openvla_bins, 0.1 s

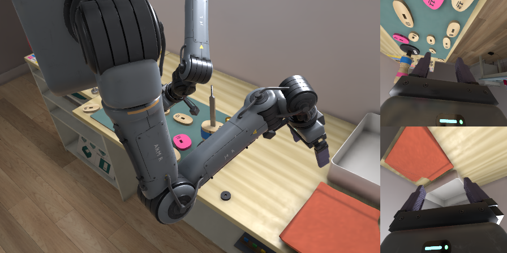R 316 58 908, 39 61 69, -37 -59 72, 94. L -104 -60 1234, -41 36 84, -64 54 -55, 61. Base. Camera 948, -7 -75 -65

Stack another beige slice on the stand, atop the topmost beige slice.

128 128 128 128 128 128 255 120 140 141 129 128 129 166 128 128 128
